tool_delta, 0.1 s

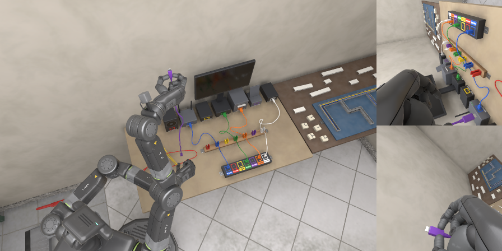R -83 646 551, -15 9 98, 98 10 14, 2, tips 16 35 106, 18 58 109, 6 45 63, -10 43 56, -22 42 51. L -61 1216 442, -17 53 83, -98 0 -20, 29, tips 15 -16 124, 15 -77 126, 6 -44 74, -10 -40 66, -22 -39 60. Base. Camera 1461, -3 88 48, 100 4 0

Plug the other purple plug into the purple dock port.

R500500500500500500498t502514492i504483488m500500500r500500500l500500500 L500501506500501500499t500498500i500502500m500500500r500500500l500500500 B500500500
